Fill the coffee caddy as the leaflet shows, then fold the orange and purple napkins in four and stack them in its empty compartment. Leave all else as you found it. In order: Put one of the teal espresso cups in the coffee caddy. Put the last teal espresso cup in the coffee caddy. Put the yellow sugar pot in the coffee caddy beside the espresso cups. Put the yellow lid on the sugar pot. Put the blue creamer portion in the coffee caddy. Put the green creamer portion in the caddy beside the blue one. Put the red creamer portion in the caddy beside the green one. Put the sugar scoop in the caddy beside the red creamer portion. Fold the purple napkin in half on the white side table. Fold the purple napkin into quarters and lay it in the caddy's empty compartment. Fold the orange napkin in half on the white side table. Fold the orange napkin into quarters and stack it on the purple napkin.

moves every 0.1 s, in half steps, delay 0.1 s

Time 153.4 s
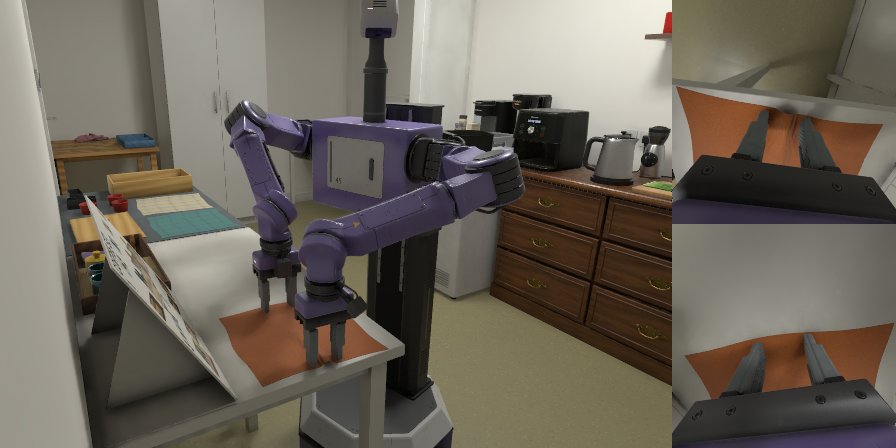C518 R468624487500600500588500547050e443531557 L495624437500600500412500453040e572545461

hold
R500504500500500500493
hold
hold
hold
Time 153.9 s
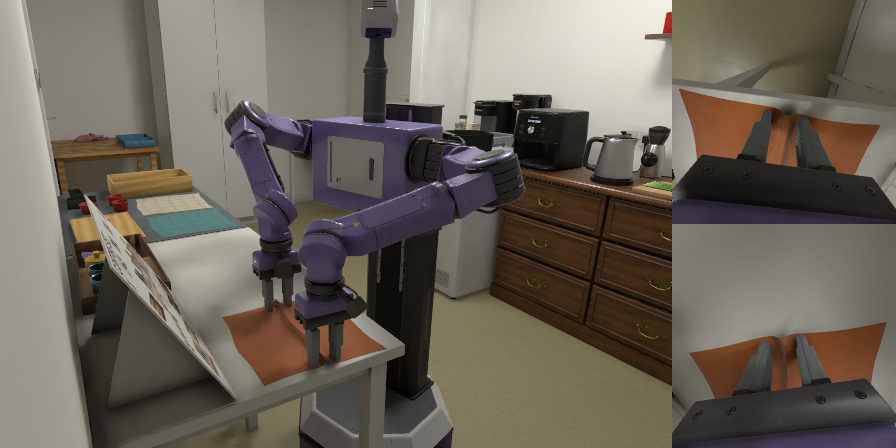C518 R468624487500600500588500548033e443531556 L495624437500600500412500453033e572545461

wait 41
R500504500500500500490 L500504500502500500490
R500504500500500500490 L500504500502500500490
R500504500500500500494 L500504500500500500490
L500504500500500500493
R500504500500500500497
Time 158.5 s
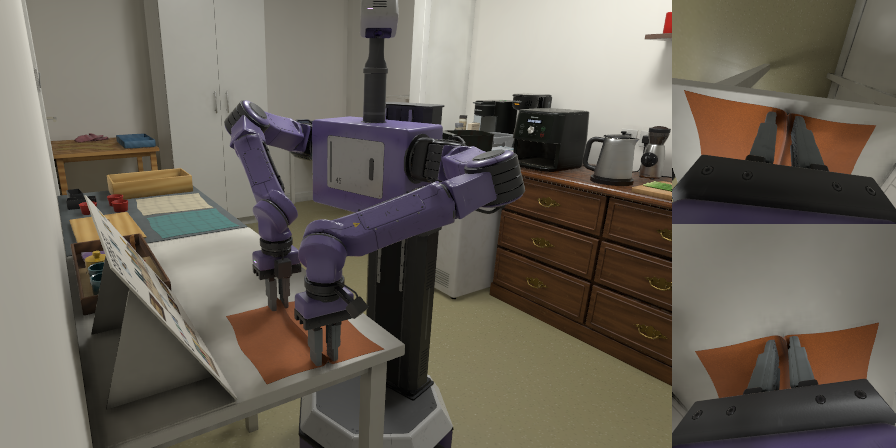C518 R468624487500600500588500548017e443531557 L495624437500600500412500453016e572545461

hold
R500504500500500500493 L500504500500500500492
R500504500500500500493 L500504500500500500492
R500504500500500500495 L500504500500500500495
hold
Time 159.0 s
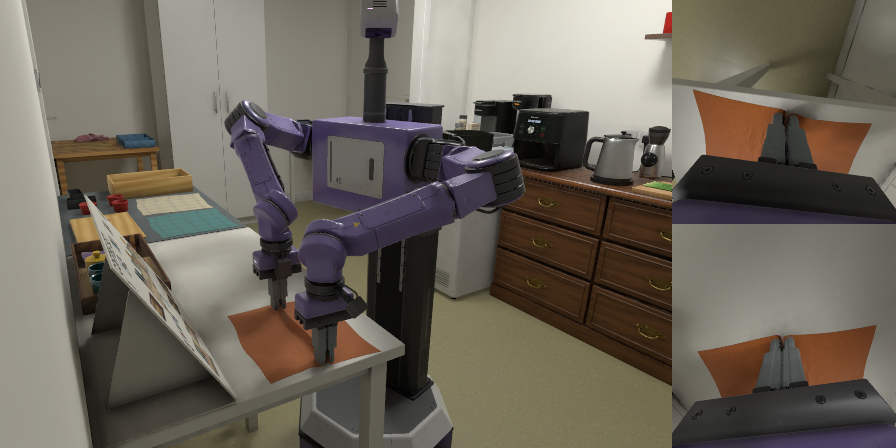C518 R468624487500600500588500548002e443531557 L495624437500600500412500453007e572545461

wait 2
R500498500 L502498500
R500486500 L502488500
R500482500 L502482498
R500482502 L500484500
R500490502
